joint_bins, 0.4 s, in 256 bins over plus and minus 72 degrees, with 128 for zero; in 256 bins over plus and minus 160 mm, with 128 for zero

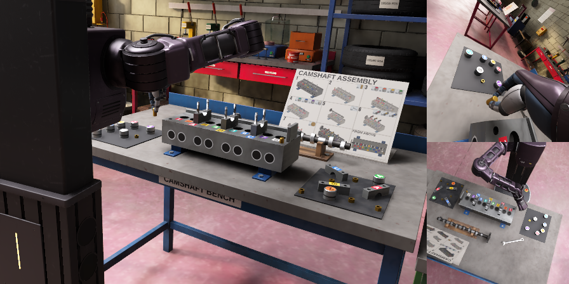R joints 104 30 -111 117 66 -44 49, 454 34 134, 0 0 -100, 63 77 0, 2, tips 13 28 104, 14 48 105, 5 38 53, -8 34 48, -18 34 44. Torso joints 644. Base. Camera -684 -611 445, 89 34 -31, 37 -93 5

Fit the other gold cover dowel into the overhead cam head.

131 141 125 129 137 131 112 0 128 128 128 128 128 128 128 128 128 127 129 127 128 129 127 128 128 128 128
